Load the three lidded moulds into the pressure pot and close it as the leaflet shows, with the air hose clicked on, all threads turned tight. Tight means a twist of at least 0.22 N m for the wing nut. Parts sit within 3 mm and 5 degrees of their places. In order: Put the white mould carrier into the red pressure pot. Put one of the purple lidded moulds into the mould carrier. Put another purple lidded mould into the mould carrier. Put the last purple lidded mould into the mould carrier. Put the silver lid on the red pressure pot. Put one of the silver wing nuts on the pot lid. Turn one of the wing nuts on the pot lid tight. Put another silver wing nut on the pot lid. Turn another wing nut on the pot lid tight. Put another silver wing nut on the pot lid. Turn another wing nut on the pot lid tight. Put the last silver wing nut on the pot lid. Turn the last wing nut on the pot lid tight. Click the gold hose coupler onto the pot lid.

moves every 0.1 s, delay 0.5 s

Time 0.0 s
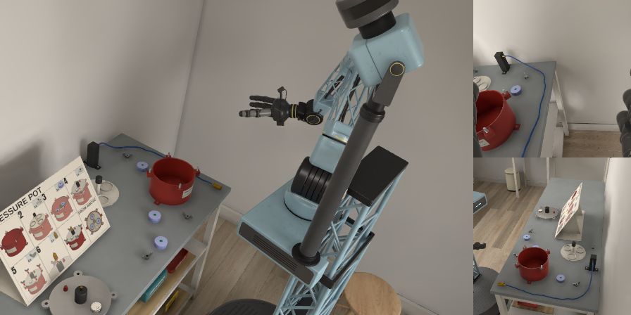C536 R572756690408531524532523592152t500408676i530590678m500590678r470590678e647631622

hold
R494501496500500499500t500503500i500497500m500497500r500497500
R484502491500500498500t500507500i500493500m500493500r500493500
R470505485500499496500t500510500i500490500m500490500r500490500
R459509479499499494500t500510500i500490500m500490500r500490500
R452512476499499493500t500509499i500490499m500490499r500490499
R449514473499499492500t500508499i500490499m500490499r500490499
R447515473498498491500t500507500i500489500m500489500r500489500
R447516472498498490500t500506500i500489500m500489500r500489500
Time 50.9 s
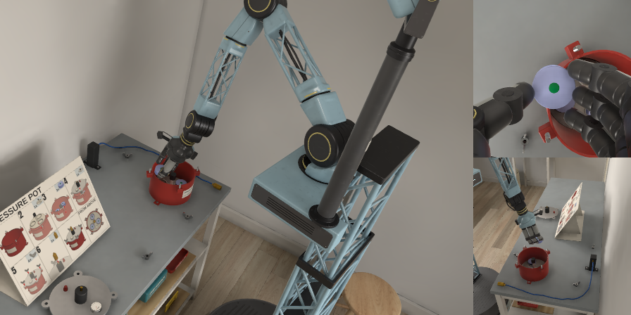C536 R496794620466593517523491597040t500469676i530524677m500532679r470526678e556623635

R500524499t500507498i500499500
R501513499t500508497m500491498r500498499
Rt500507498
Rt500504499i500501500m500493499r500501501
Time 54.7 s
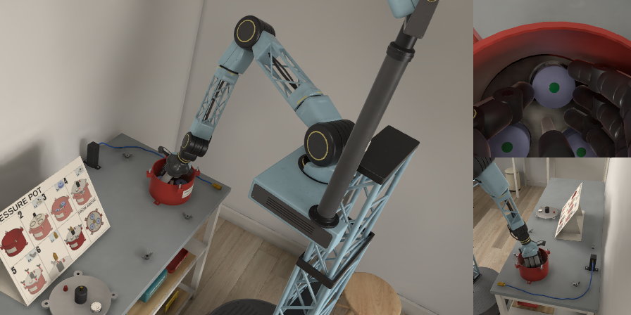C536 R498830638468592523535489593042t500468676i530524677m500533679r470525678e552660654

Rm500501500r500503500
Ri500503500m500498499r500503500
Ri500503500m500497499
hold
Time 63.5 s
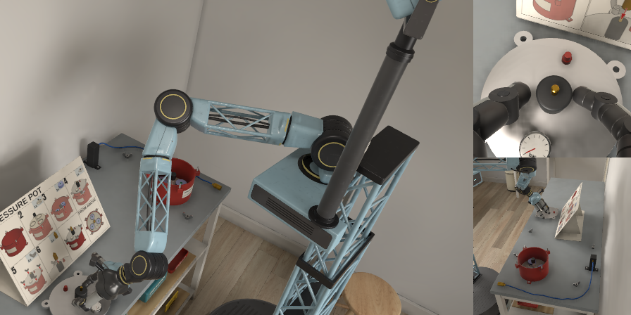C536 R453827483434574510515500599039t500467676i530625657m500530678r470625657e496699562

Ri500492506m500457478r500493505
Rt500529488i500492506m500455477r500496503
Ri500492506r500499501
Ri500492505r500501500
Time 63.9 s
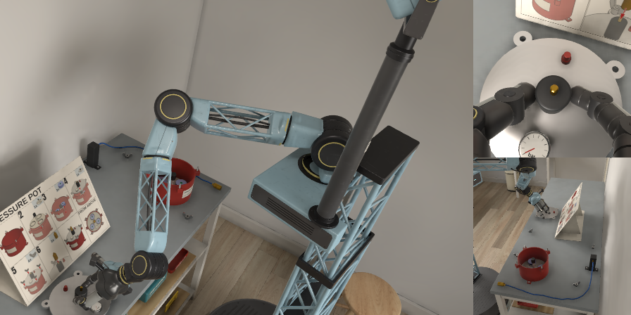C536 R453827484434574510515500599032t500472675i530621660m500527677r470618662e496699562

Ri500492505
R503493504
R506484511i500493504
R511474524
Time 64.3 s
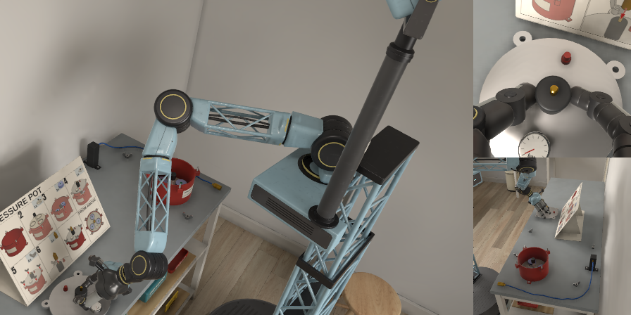C536 R453827484434574510515500599030t500473674i530612667m500527677r470608670e496699562

R518466538
R522467549i500496502r500500499
R523471554500500500500e514469551
R524474556
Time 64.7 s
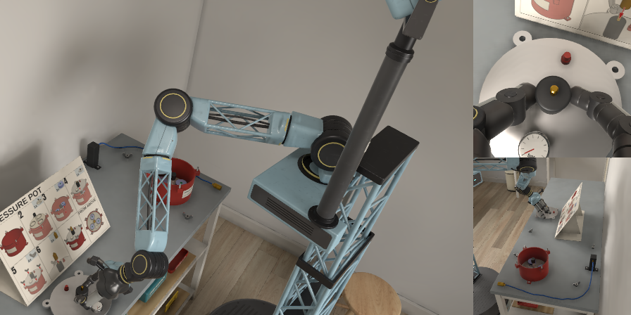C536 R454825485434574510515500599030t500473675i530604672m500527677r470608670e496696565

R525475557
R525476557
R524478557
R523478558
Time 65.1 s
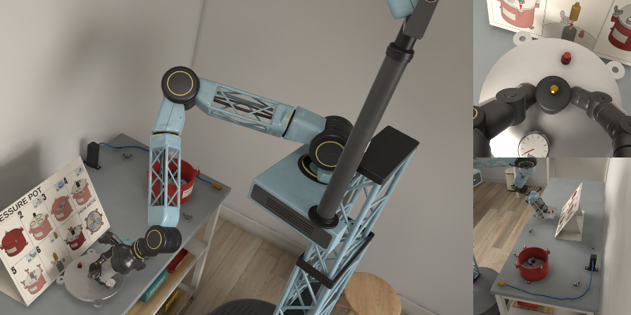C536 R462813505434574509514500599030t500473675i530599675m500527677r470604673e499683583

R523479559i500498500
R523479558
R524480558
R523481559i500499501
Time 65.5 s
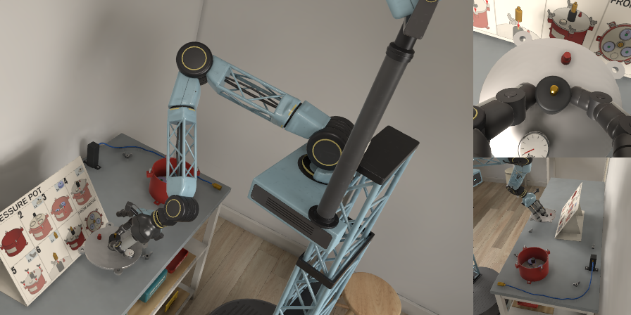C536 R471804530434574509514500599030t500473675i530598675m500527677r470602674e508670604

R523482559
R523483559
R523484559
R524485560
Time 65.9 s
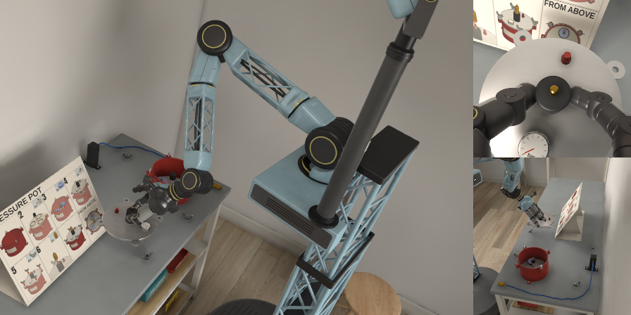C536 R480796556434574509514500599030t500473675i530596676m500527677r470602674e523657624

R524487560
R524489560
R524491560
R525494560
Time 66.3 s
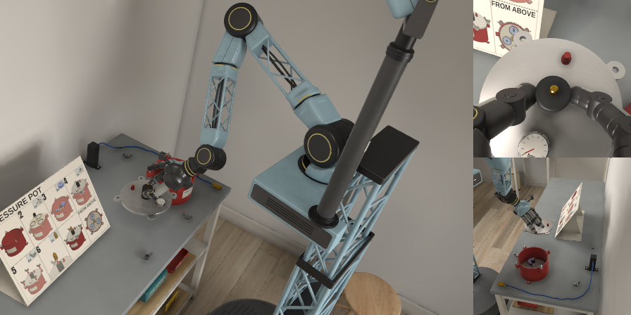C536 R489789582434574509514500599030t500473675i530595676m500527677r470602674e545644641

R526498560
R523504553
R519512543
R512517526
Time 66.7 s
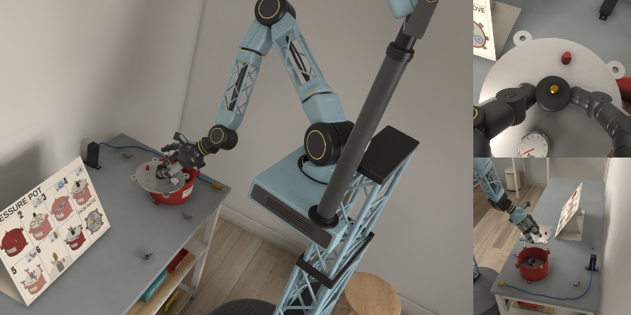C536 R498786608434574510515500599030t500473675i530595677m500527677r470602674e570634653

R506518511
R502512501
R501504498
hold
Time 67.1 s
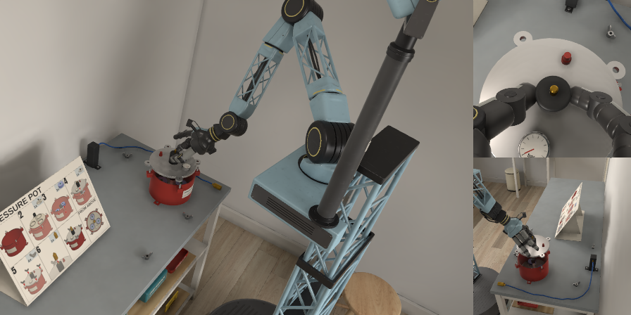C536 R506789631434574509514500599030t500473675i530595677m500527677r470602674e591635661

hold
hold
hold
hold
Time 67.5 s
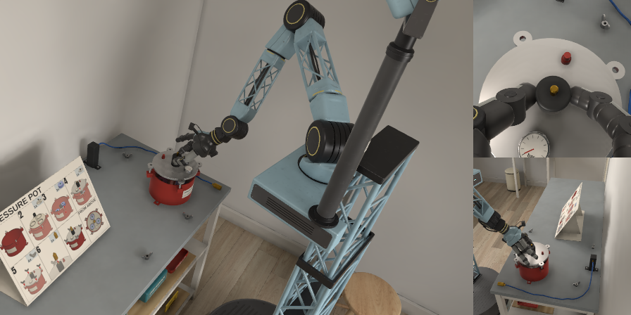C536 R507795635434574509515500599030t500473675i530595677m500527677r470602674e593641665

R500496499
hold
hold
hold
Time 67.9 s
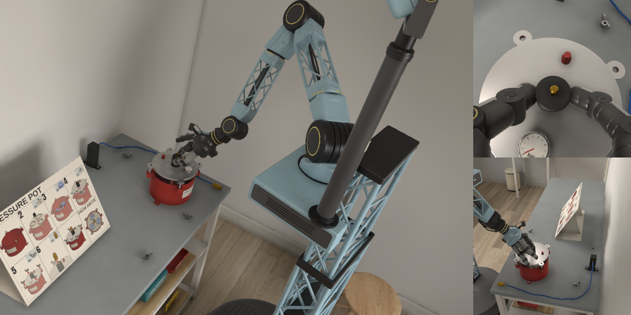C536 R507795634434574510515500599030t500473675i530595677m500527677r470602674e593641665

R502497500
R502500500501499501500
R502502500
R502503500
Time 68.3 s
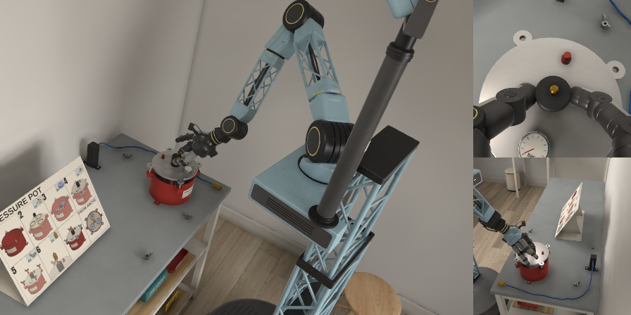C536 R507795634434574510515500599030t500473675i530595677m500527677r470602674e592641665

R501503499
R501503499
R501502500
R501502500
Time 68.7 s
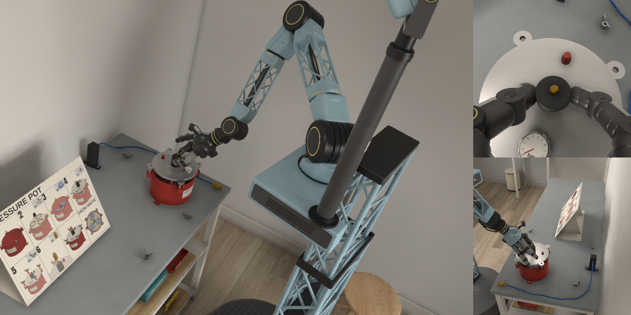C536 R507796634433574510514500599030t500473675i530595677m500527677r470602674e593643666

R501503499
R501503499
R502503500
R502502500
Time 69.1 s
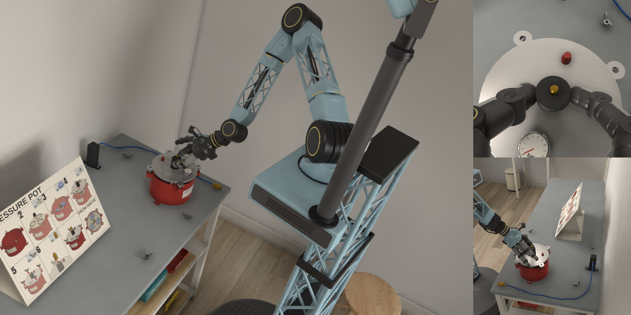C536 R507798634433574510514500599030t500473675i530595677m500527677r470602674e592645667

R501502499
R501502499
R501497500
R501497499
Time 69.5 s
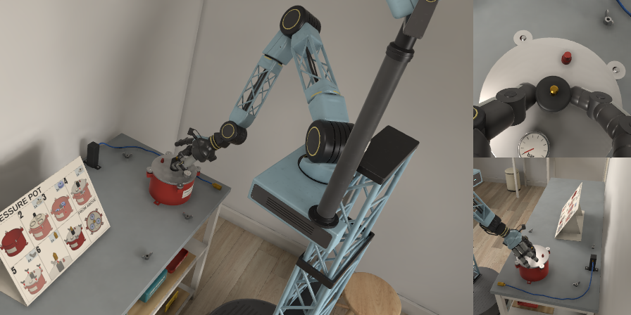C536 R507801634433574510514500599030t500473675i530595677m500527677r470602674e592648668

hold
hold
hold
hold
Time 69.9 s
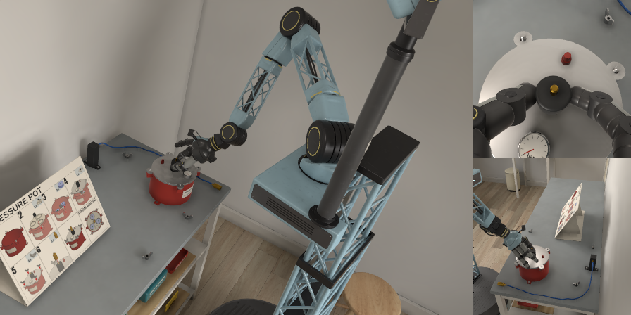C536 R508801635433574510514500599030t500473675i530595677m500527677r470602674e592649668

R500500500t500525490m500460482r500506497
Rt500511497m500482495r500502499
Rt500499500m500500501r500499500
Rm500501500
Rt500499500r500498501
Rm500500499
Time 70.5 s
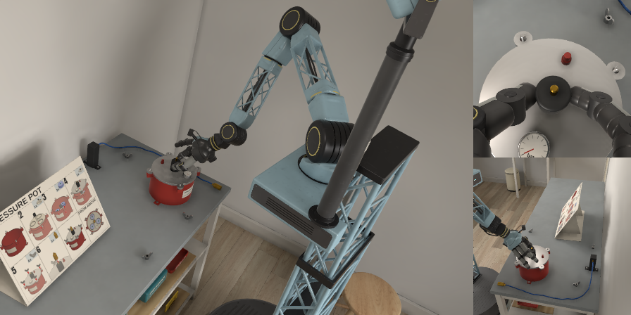C536 R507802634433574510514500599030t500473675i530595677m500527677r470602674e592649668

Rt500497500i500505497m500501500r500505498
Rt500494500i500511494m500504500r500508495
Rt500493500i500517490m500505500r500513491
Ri500516490r500508494
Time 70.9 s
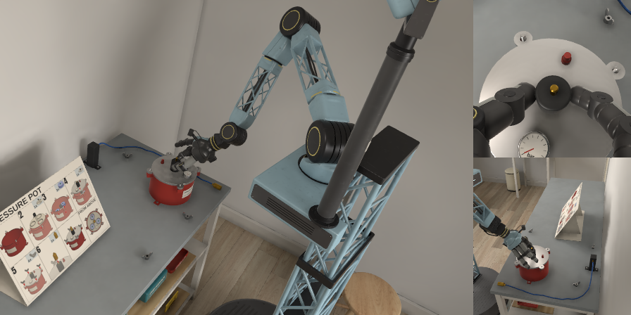C536 R507801634433574510514500599035t500471675i530595677m500529678r470602674e592649668

Ri500516489m500502500r500514489
Rt500499501i500512491
Ri500510493r500509493
hold
Ri500503497r500505496
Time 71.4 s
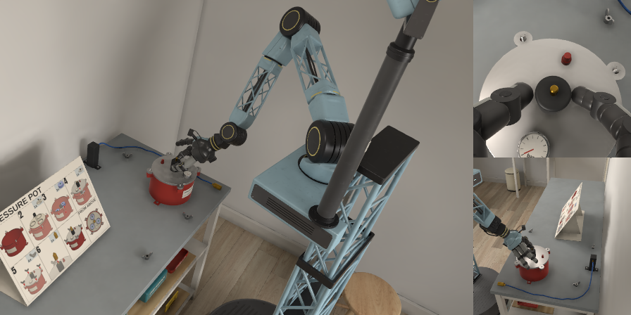C536 R507802634433574510514500599045t500465675i530608670m500533678r470610669e592649668

R500499499r500505495
R500491499i500501499
R500479500t500501500
R495470500t500502500m500498500
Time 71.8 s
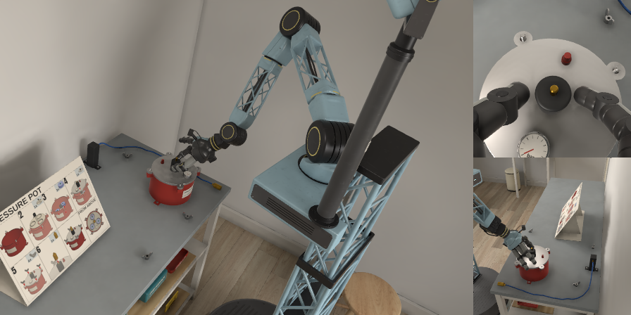C536 R507802634433574510514500599048t500463676i530622659m500534678r470618663e592649668

R487467499500501500500t500507498i500497503m500491498r500503497
R469476498500501501500t500501500i500501500m500499501r500505495
R451490496501501501500m500501501r500503497
R440500496502502501500i500501499m500503501r500506494
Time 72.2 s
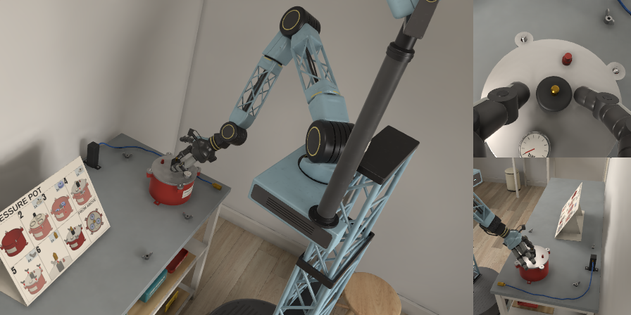C536 R507799634433574510514500599047t500463676i530624657m500534678r470620661e593644666

R438502496502503501500
R439500494501503501500
R440497494501503501500i500503497
R440496491502503501500
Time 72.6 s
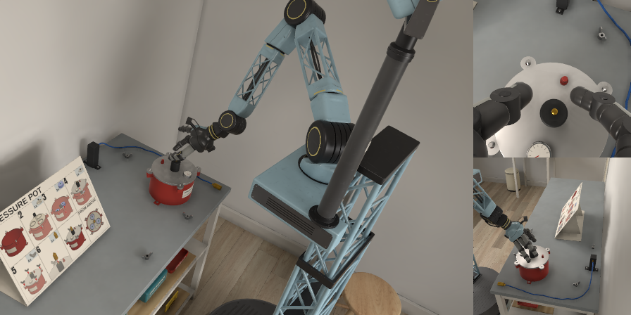C536 R498788633432573511515500599040t500467675i530625657m500530677r470618662e585635659

R440497487502503501500
R442503483502503501500
R445511481
R449521479502502500500
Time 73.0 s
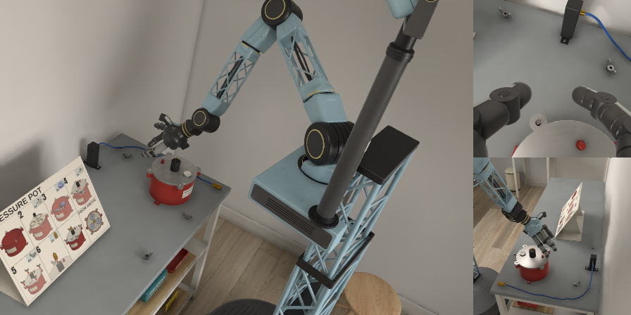C536 R471788631432572514519498598043t500465676i530622659m500532678r470619662e563637651

R452529480502502500500
R455536481501502500500
R457540484501502500500
R459542488501502500500
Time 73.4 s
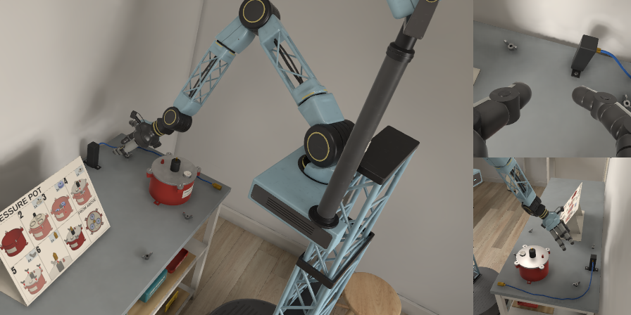C536 R446788624432571518523497597043t500465676i530622659m500532678r470619662e543641638

R460544490
R463543493501501500500
R468540497
R475531498
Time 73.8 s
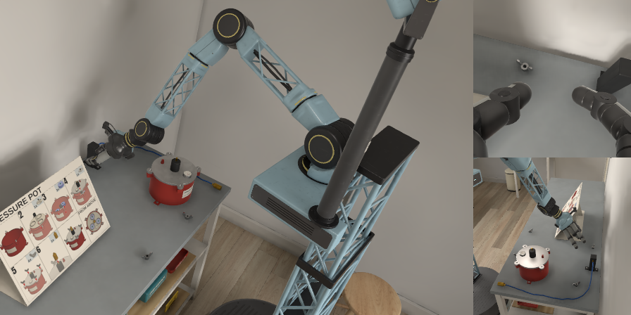C536 R425802615432570521525496597043t500465676i530622659m500532678r470619662e525657627

R483522500500501500500
R492512502
hold
hold
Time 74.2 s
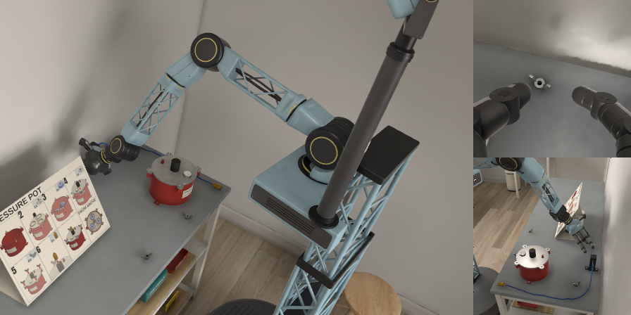C536 R408820610433571523527494596043t500465676i530622659m500532678r470619662e513677617

R500500500
R500501500
R500504499500500499500
R499508498500500498500
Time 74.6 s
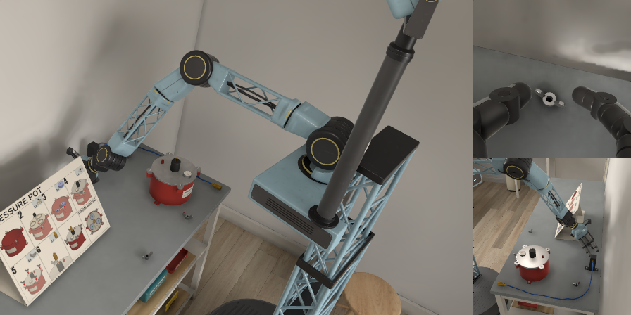C536 R401829609433571523527495596043t500465676i530622659m500532678r470619662e510684613

R498510498499501497500
R499511499499501497500
R500508501
R501506500500500499500
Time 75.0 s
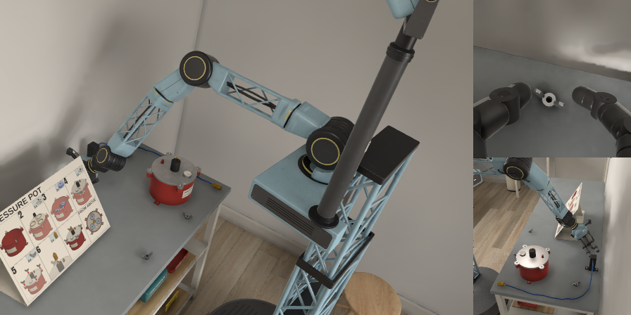C536 R401829610433571523527494596043t500465676i530622659m500532678r470619662e510685613

R500503500
hold
hold
Rt500501500i500503498m500499500
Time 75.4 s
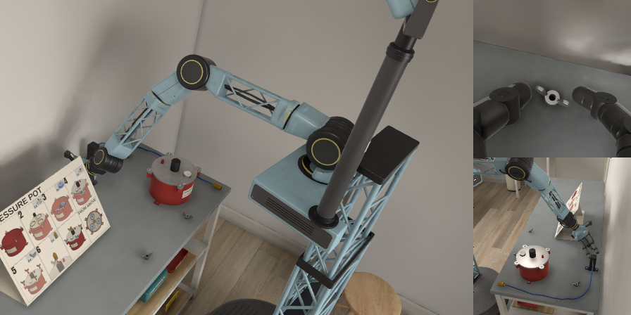C536 R401833609436573523528494596043t500465676i530622659m500532678r470619662e508687609

Rt500505500m500496500
Rm500495500
Rt500505500m500495500
Rt500505500m500495500
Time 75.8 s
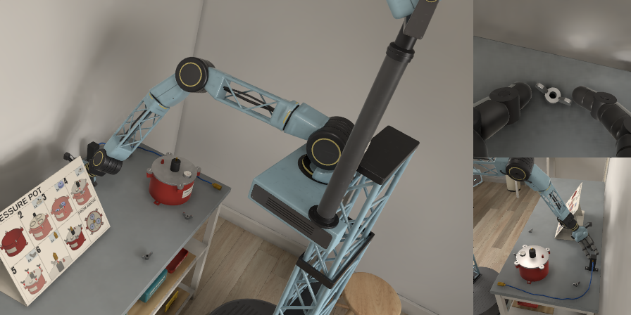C536 R401835609437574523528494596043t500465676i530622659m500532678r470619662e508688609

Rt500501500m500499500
Rt500504499i500498502m500494499r500505496
Rt500502500i500501500m500498500r500506495
Rt500503499i500499501m500495499r500505496
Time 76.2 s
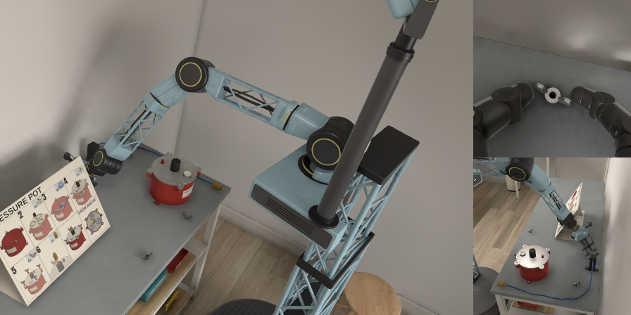C536 R401835609437574523528494596036t500469676i530624657m500529678r470619662e508688609

Rt500500501i500500499m500501500r500503497
Rt500501500m500498500
R501500500500500499500t500504499i500500499m500494498r500499501
R502500500499500498500t500502500i500504496m500499501r500501499
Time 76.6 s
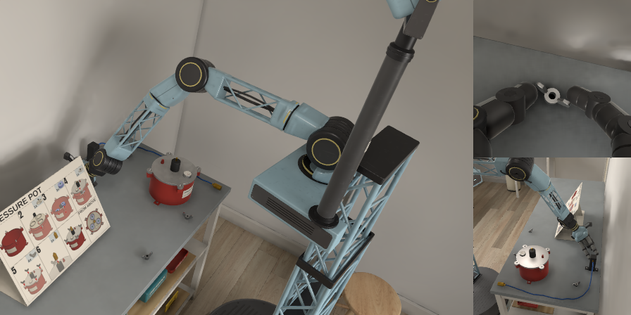C536 R401835609437574523528494596028t500473676i530624657m500524678r470620661e508688609

R503500500499499496500m500501500
R503499500499498494500t500503499i500505496m500497499r500499501
R503498498498498493500t500501500i500506495m500499500r500502498
R504499498498498491500m500500501
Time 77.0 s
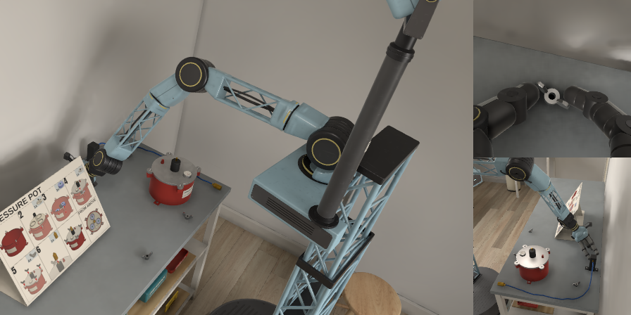C536 R401835609437574523528494596025t500474676i530620661m500522677r470624658e508688608

R504499499498498491500t500503499i500502498m500496499r500501499
R503499499498499491500t500501501i500501498m500500501r500502498
R503500499498499492500t500500501i500501499m500499500
R503502499499499493500t500503499i500498501m500494498r500501499
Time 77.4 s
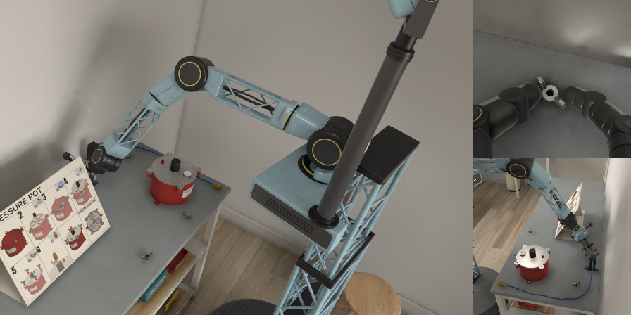C536 R402835609441578521526493596020t500477675i530620661m500520677r470622660e506684604

R504502500499499494500t500501500i500501499m500499500r500503497e483509432
R501497499500499495500t500502500m500498500e488510435
R498495499501499497500t500505499i500497503m500494498r500501499
Rt500510497i500494505m500486495r500497503
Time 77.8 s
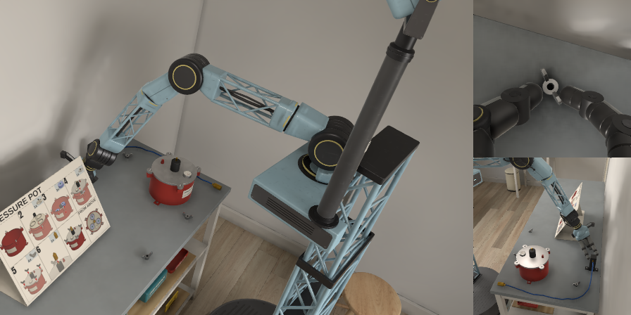C536 R404835608451586517523494597017t500478675i530623658m500519677r470621660e500679585

Rt500500501i500501499m500503501r500505496
Rr500505496
Rt500495502m500511504r500506495
Rm500504502
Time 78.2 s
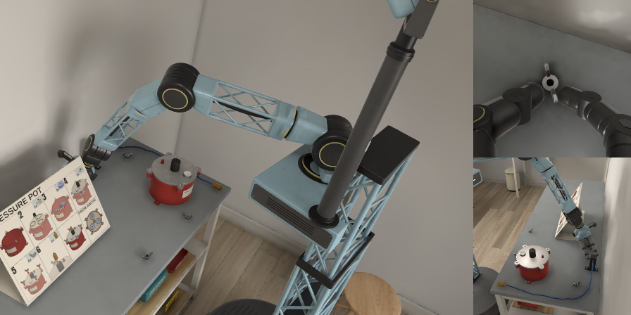C536 R404834608457589515520494598013t500479675i530624657m500516677r470620661e496681563

R501501500
R501501500
hold
hold
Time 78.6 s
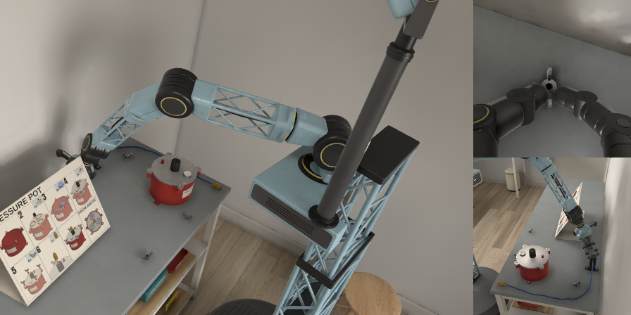C536 R404834608458589515520493598011t500482675i530623658m500516677r470623658e496682561

R502499499500499499500
R504499498500497499500
R504499497500496499500
R504499499500497499500
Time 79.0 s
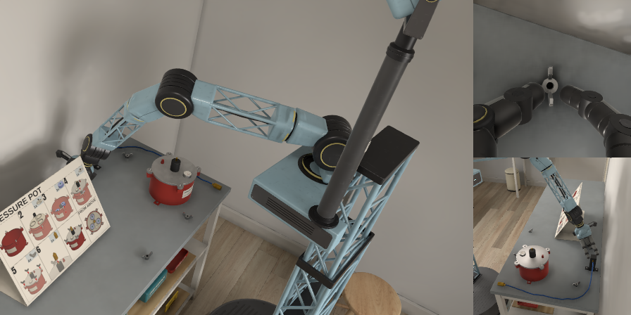C536 R404834608458589515520493598015t500480676i530624657m500518679r470625657e496682562

hold
hold
hold
hold
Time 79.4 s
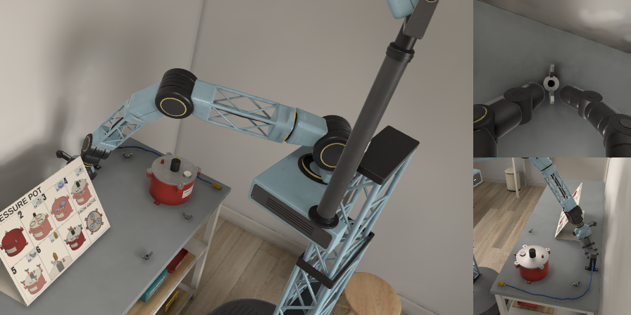C536 R405834608458590514517492598015t500480676i530624657m500518679r470625657e496680563

hold
hold
R501502500
R501504500
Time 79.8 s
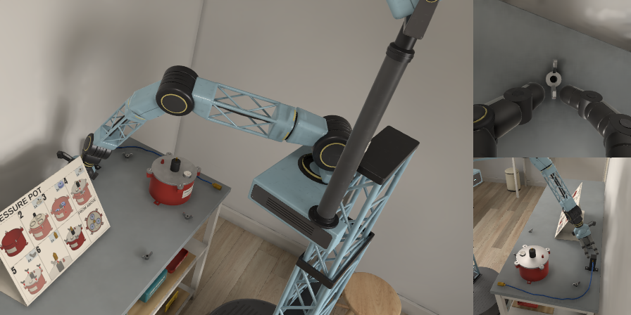C536 R406834607459590514515492598015t500480676i530624657m500518679r470625657e496680563

R500505500
R500500500
hold
hold
hold
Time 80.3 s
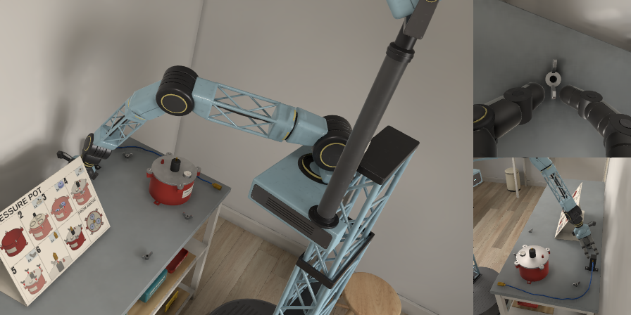C536 R406835607459590514515492598015t500480676i530624657m500518679r470625657e496681563

hold
hold
Rm500499499
Rt500504500m500495499
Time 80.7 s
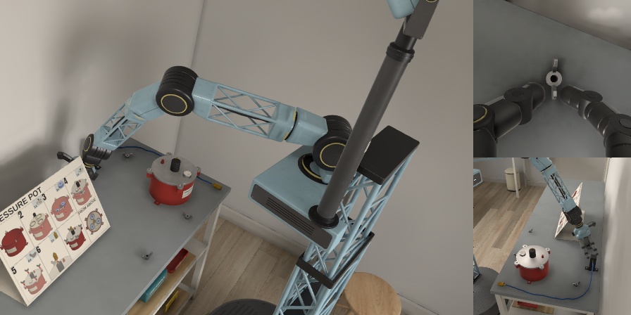C536 R406835607459590513515492599015t500480676i530624657m500518679r470625657e496681563

R500499500t500505500m500494500
hold
Rt500505500m500495500
Rt500505500m500494500
Rt500505500m500494500
Rt500501500m500498499
Rt500504497i500497503m500492495r500498502
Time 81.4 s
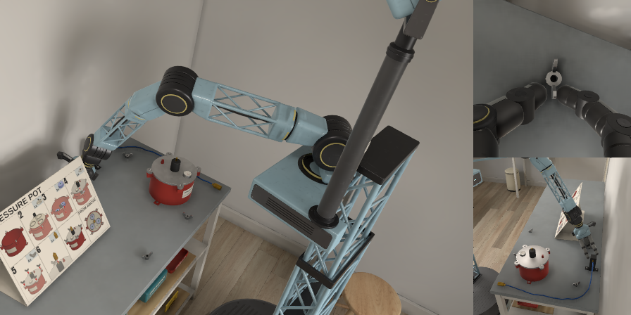C536 R406835607459590513516492598006t500484676i530624657m500513678r470625657e496681563

Rt500509495i500495505m500485492r500494505
Rt500511495i500493506m500483492r500492507
Ri500492506r500492506
Ri500492506r500492506
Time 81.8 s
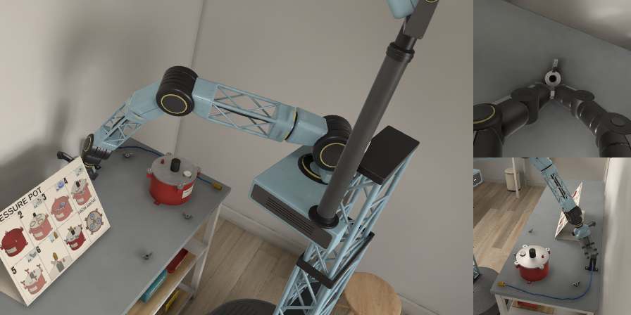C536 R406835607459590514516492598001t500487676i530624657m500511679r470625657e496680563

R502497501i500492506r500492506
R507488502i500492505r500492505
R512479503i500492505r500492505
R512479503i500492505r500493504
